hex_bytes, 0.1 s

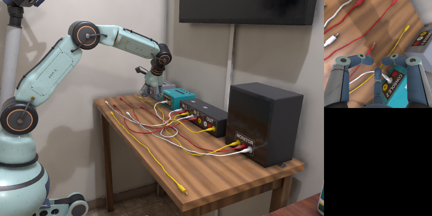R -65 360 1299, -27 86 43, 75 -9 65, 22, tips 0 -19 133, 16 10 132, -17 10 133. Base. Camera 436, 0 31 95, 100 -1 0

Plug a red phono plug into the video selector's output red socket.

8047EA81A86585069DD85800800800800800800800800800800800800
